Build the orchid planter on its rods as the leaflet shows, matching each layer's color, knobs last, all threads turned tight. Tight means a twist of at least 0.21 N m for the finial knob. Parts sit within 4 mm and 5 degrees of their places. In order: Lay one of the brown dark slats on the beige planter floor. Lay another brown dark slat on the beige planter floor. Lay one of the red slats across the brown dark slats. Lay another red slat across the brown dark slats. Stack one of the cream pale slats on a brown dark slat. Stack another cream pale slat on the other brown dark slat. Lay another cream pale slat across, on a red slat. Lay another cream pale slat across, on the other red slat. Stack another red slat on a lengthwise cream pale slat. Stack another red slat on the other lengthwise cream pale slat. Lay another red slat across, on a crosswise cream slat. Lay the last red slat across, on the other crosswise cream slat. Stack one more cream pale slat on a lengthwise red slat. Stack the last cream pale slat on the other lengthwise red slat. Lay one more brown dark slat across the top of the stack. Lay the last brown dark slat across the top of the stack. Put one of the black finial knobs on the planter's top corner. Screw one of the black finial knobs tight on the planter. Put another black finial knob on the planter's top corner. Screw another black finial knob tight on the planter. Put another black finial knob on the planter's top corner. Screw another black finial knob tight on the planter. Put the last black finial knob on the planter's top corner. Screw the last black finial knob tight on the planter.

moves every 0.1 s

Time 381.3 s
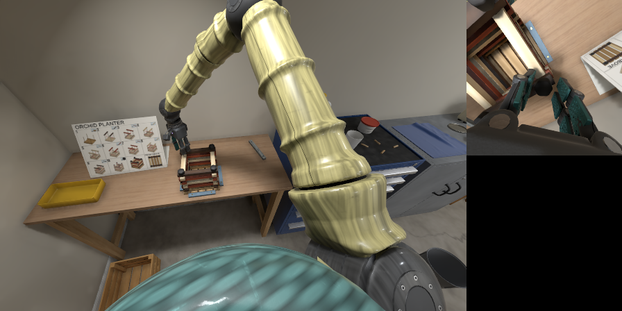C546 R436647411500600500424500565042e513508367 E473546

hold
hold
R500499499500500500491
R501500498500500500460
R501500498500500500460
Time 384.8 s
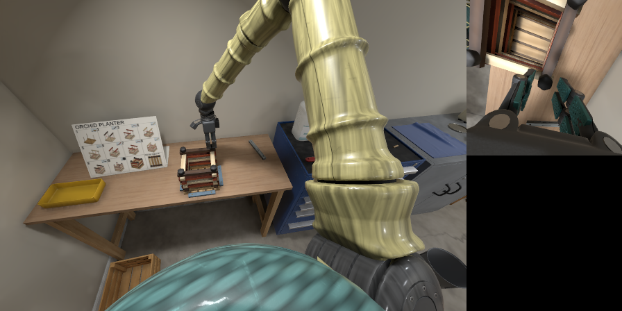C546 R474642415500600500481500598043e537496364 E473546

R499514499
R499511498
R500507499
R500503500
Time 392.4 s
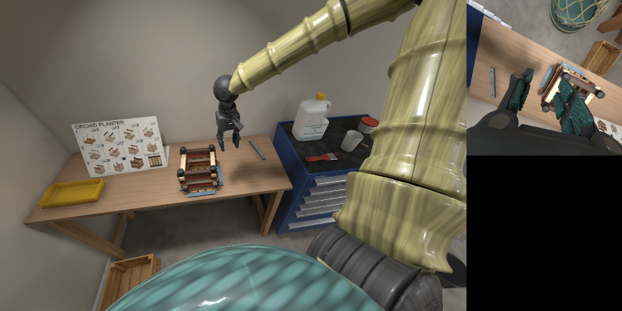C546 R497615383500600500405500469048e592491351 E473546

done
